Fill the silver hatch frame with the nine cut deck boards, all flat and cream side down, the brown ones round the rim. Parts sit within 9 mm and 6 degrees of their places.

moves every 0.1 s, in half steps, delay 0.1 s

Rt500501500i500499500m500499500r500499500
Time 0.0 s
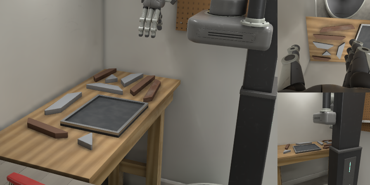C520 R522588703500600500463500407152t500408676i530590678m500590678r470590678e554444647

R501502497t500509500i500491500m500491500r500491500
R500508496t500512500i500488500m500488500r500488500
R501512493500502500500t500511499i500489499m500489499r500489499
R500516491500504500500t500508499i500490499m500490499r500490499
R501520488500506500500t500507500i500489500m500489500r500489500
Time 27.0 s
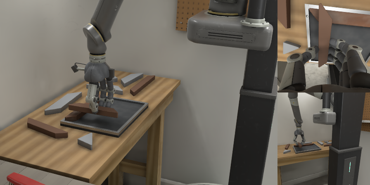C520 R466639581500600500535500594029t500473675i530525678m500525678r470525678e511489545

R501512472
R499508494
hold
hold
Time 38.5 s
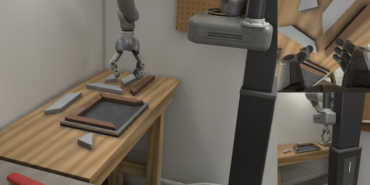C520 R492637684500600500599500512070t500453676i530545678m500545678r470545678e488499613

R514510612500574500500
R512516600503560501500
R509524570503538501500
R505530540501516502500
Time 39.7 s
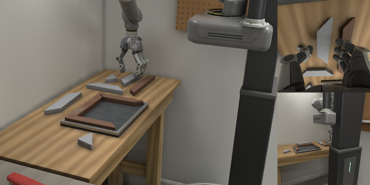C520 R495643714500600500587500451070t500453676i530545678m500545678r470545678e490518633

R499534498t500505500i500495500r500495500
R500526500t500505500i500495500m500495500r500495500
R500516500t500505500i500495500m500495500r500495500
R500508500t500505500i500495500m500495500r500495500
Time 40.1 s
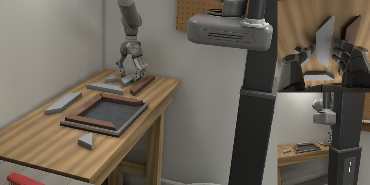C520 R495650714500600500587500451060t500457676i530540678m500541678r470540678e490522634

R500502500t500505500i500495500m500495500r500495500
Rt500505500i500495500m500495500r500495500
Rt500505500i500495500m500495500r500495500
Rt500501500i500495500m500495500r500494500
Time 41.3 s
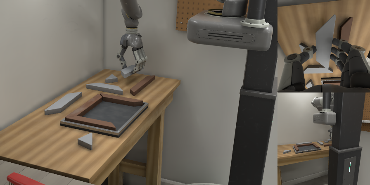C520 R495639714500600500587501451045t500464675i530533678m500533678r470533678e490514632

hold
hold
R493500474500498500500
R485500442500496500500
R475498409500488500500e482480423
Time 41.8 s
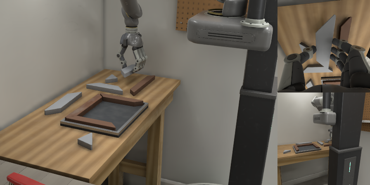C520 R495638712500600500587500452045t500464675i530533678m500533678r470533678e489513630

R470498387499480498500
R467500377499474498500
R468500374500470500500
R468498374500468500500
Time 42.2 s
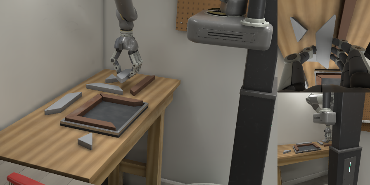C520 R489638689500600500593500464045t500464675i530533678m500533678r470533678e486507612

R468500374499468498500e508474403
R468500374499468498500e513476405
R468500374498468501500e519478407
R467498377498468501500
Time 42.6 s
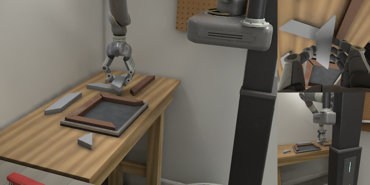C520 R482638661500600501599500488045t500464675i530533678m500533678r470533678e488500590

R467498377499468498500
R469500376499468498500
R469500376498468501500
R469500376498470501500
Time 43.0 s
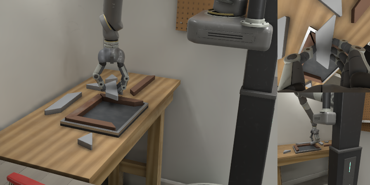C520 R475638634500600500599500513045t500464675i530533678m500533678r470533678e494496570

R467500377500470500500e541492420
R467502382500474500500e540502425
R473504392498480501500e536506438
R480510418498488501500e525510457
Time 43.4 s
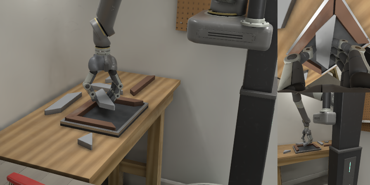C520 R467639607500600501594500534045t500464675i530533678m500533678r470533678e503494553

R485514445e515514472
R492514472e503512489
R498508492
R501502502
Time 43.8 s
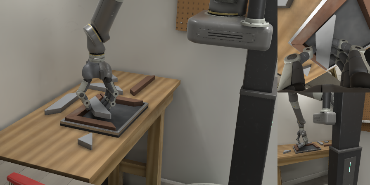C520 R464641593500600500592500539045t500464675i530533678m500533678r470533678e507497546

hold
hold
hold
R498504501
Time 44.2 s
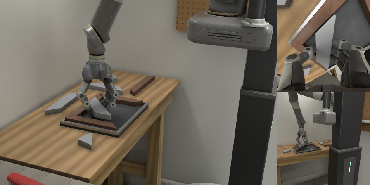C520 R464642593500600500592500539045t500464675i530533678m500533678r470533678e507497546

R499508503
R499514503
R500518500
R500520500
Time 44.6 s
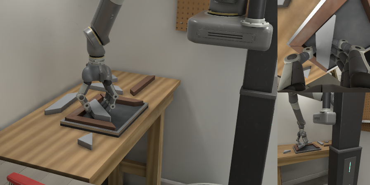C520 R464644594500600500592500539045t500464675i530533678m500533678r470533678e506498547

R500518500
R500514500
R500510500
hold
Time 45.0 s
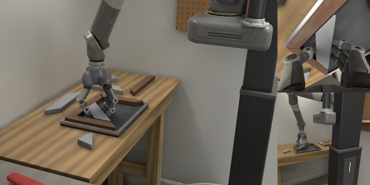C520 R464648594500600500592500539045t500464675i530533678m500533678r470533678e504502547

R498500501
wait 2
R500500500t500513497i500493499m500493499r500493499
R500502500t500504499i500498499m500498499r500498499
Rt500499500i500501500m500501500r500501500
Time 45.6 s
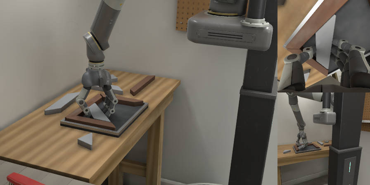C520 R464649594500600500592500539045t500464675i530533678m500533678r470533678e504502547

R502498499t500498500i500502500m500502500r500502500
R502496499t500497500i500503500m500503500r500503500
R500488500t500496500i500504500m500504500r500504500
R500468500i500504500m500504500
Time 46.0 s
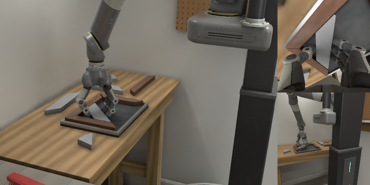C520 R464648593500600500592500539050t500462676i530535678m500535678r470535678e504502547

R504450507500498500500r500503500
R521454545500488500500i500502500
R537468584499476498500m500501500
R543484599499458498500r500501500e469468570
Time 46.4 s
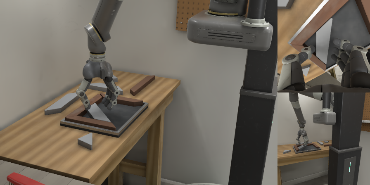C520 R466640597499600500590501543057t500459676i530539678m500539678r470539678e506494549

R542494593500442500500
R540498585502436499500
R539500583502436499500
R540500585500434500500
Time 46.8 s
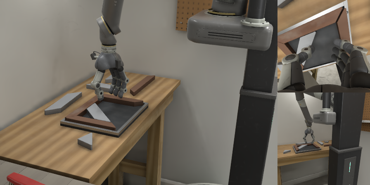C520 R475638618500600500567500574057t500459676i530539678m500539678r470539678e499488566

R541500587500432500500
R541498587500432500500
R539498588500432500500
R539500588500430500500e495494590
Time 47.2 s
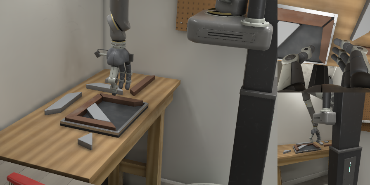C520 R483638637499600500522500597057t500459676i530539678m500539678r470539678e495484587

R542500589501430497500e500496590
R544500592502428499500e506494598
R544500597500424500500e513494606
R546500600500422500500e521494609
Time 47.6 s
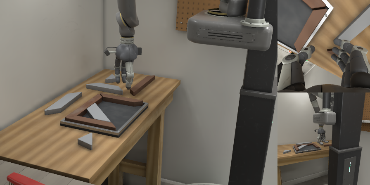C520 R492638656500600500469500595057t500459676i530539678m500539678r470539678e495482609

R548500604500420500500
R549502606500420500500
R547506602500432500500
R541512591502450499500
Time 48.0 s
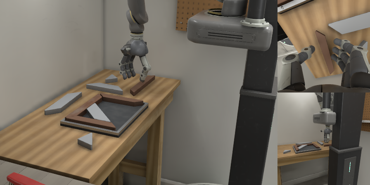C520 R503638679500600500420500561057t500459676i530539678m500539678r470539678e501481634

R529522564502472499500
R517526536500490500500
R507518514
R502508504
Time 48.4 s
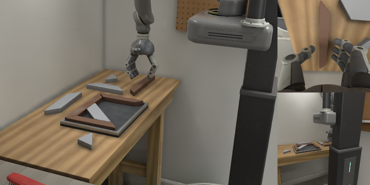C520 R509642694500600499408500539057t500459676i530539678m500539678r470539678e506486648

hold
hold
R500516500t500501500i500499500m500499500r500498500e495514503
R500532500t500505500i500495500m500495500r500495500e494526510
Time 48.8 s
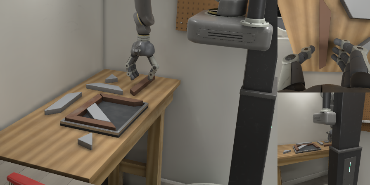C520 R510643694500600500408500539057t500459676i530539678m500539678r470539678e506487649

R499534498e496524513
R502526499t500505500i500495500m500495500r500495500e500516513
R500514500t500505500i500495500m500496500r500495500e499512507
R500508500t500505500i500495500m500496500r500495500
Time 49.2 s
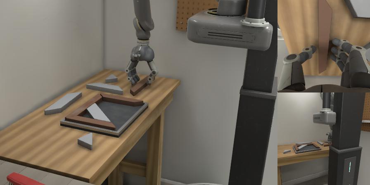C520 R510650694500600500408500539049t500463676i530535678m500535678r470535678e505492651

Rt500505500i500495500m500496500r500495500
Rt500505500i500495500m500496500r500495500
Rt500505500i500495500m500496500r500495500
Rt500505500i500496500m500496500r500495500
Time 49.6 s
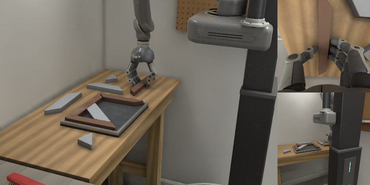C520 R510651694500600500408500539039t500468676i530529678m500530678r470529678e505493652

Rt500505500i500496500m500496500r500495500
Rt500499500i500495500m500496500r500500499
R500496500t500499500i500501500m500496500r500501500
R500488500t500505499i500499500m500499500r500497500
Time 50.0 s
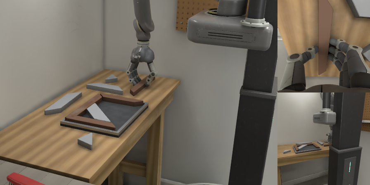C520 R510651694500600500408500539032t500471676i530526678m500526678r470526678e505493652

R500468500t500513497i500496499m500497499r500493499
R500452500t500518494i500492497m500494497r500490497
R500448500t500517494i500490497m500492497r500490497
R502454499t500512496i500492498m500492498r500493498
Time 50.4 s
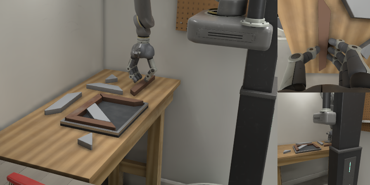C520 R510644694500600500408500539020t500479674i530522677m500523677r470520677e506487649

R500472500t500496504i500500502m500500502r500500502
Rt500494506i500501503m500501503r500501503
Rt500495504i500500502m500500502r500500502
R500500500t500501502i500496501m500497501r500497501
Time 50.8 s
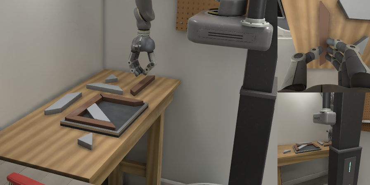C520 R510638694500600500408500539011t500484674i530518677m500519677r470516677e507483646

Rt500504500i500495500m500496500r500495500
Ri500495500m500495500r500495500
Rt500505500i500494500m500495500r500495500
Ri500495500m500495500r500495500
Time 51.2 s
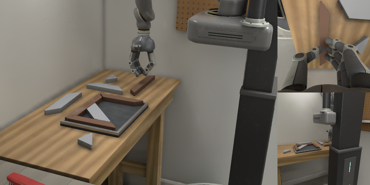C520 R510638694500600500408500539006t500486676i530513678m500515678r470512678e507483646

Rt500493500i500506500m500504500r500507500
R500502500t500484500i500516500m500514500r500516500
Rt500476500i500524500m500517500r500523500
R500504500t500478500i500522500m500518500
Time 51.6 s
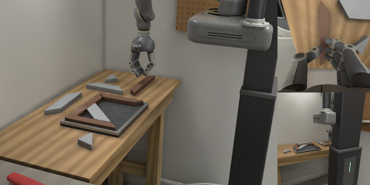C520 R510638694500600500408500539011t500483676i530516678m500516678r470516678e506483646

R500504500m500515500r500515500
R500504500
R500504500
R502506499
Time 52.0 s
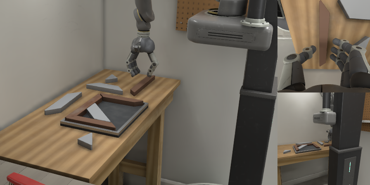C520 R510639694500600500408500539050t500462676i530537678m500536678r470536678e506483647

R502506499t500499500
R500506500500498500500
R500506500
R500506500
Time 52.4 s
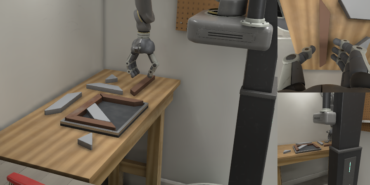C520 R510640694500600500408500539054t500461676i530538678m500537678r470538678e506484647

R500506500
R500506500
R500504500
R500504500
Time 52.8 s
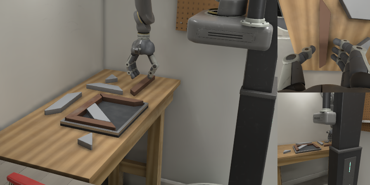C520 R510642694500600500408500539054t500461676i530538678m500538678r470538678e506485648

R500504500
R500504500
R500504500
R500504500
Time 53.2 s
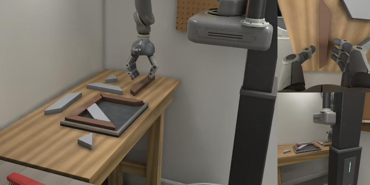C520 R510643694500600500408500539054t500461676i530538678m500538678r470538678e506486649

R500504500
R500504500
hold
hold
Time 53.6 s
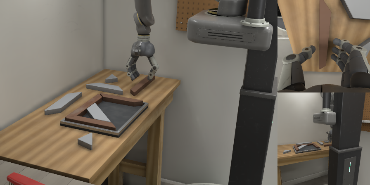C520 R510644694500600500408500538054t500461676i530538678m500538678r470538678e506487649

R500502500t500501500i500499500m500499500r500499500
R500514500t500505500i500495500m500495500r500495500
R500528500
R500530500t500505500i500495500m500495500r500495500
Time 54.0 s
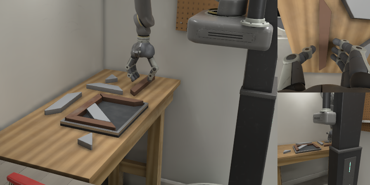C520 R510646694500600500408500539049t500463676i530535678m500535678r470535678e506488650

R501526497t500505500i500495500m500495500r500495500
R499514498t500505500i500495500m500495500r500495500
R500506500t500505500i500495500m500495500r500495500
Rt500505500i500495500m500495500r500495500
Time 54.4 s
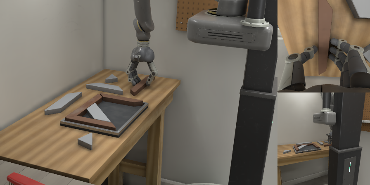C520 R510650694500600500408500539038t500468676i530529678m500529678r470529678e506492652

Rt500505500i500495500m500495500r500495500
R500500500t500499500i500495500m500495500r500495500
Rt500501500i500499500m500499500r500499500
R500498500t500507498i500497499m500497499r500497499
R502490499t500515495i500495498m500495498r500495498
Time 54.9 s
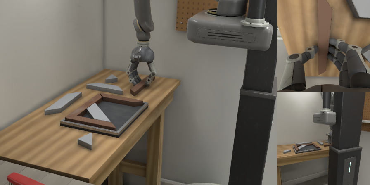C520 R510651694500600500408500539032t500469676i530525679m500525678r470525679e506492653

R502470499t500519493i500492497m500492497r500492497
R500450500i500492497r500492497
R498444501t500517494i500491497m500491497r500491497e502460470
R500452500e500466470
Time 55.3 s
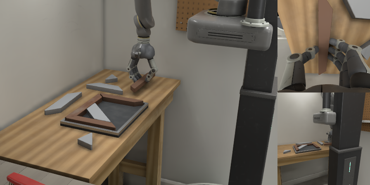C520 R510645694500600500408500539029t500472675i530525678m500525678r470525678e507487650

R502472499500500500500e500480482
Re499494494
hold
R498500501
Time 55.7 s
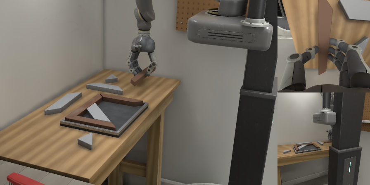C520 R510638694500600500408500539029t500472675i530525678m500525678r470525678e507482646

R498498496
R497498477
R492498450
R488500421
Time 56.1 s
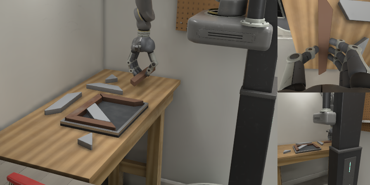C520 R510638692500600500408500539029t500472675i530525678m500525678r470525678e507482646

R482500397
R482500388e494472454
R482500383e495476455
R482500383500498500500e497476461
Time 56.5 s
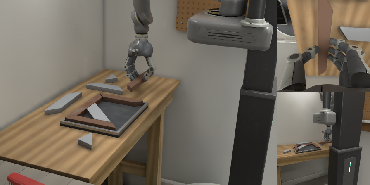C520 R506638671500600500408500539029t500472675i530525678m500525678r470525678e506476638

R483498385e501480468
R484498391e498484467
R486500399
R485500397
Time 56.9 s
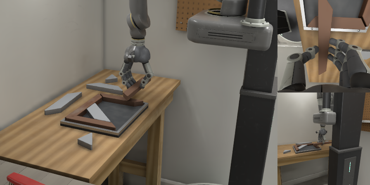C520 R502638647500600501407500538029t500472675i530525678m500525678r470525678e506471630

R483502389
R482502383
R481500386
R483500389
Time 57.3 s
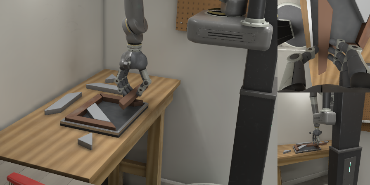C520 R498638623500600501407500538029t500472675i530525678m500525678r470525678e501472607

R485504397
R486510417498498501500
R490514442
R494512467
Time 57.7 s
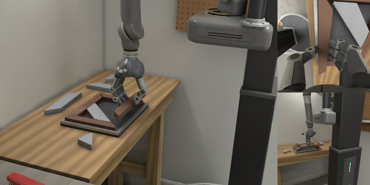C520 R495640601500600501407500537029t500472675i530525678m500525678r470525678e501472590

R498508488
R499504498
hold
hold
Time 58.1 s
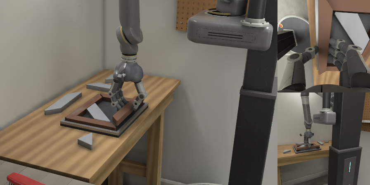C520 R494642596500600500407500537029t500472675i530525678m500525678r470525678e500475586

R500500500
R501504502
R501508502
R500510500
R498514501
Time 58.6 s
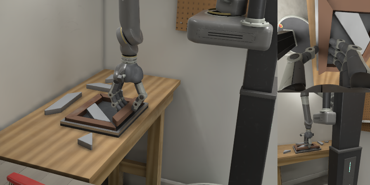C520 R494643596499600500407500537029t500472675i530525678m500525678r470525678e500476584

R501516502e490518498
R502518499e491518496
R502514499e495516487
R504508498e497512486
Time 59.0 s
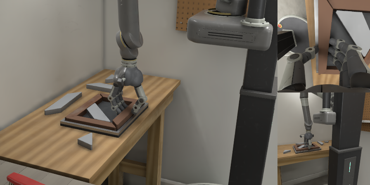C520 R494647596500600500407500537029t500472675i530525678m500525678r470525678e498480583

R504504498502500499500e498506492
Re500502496
hold
R500498500
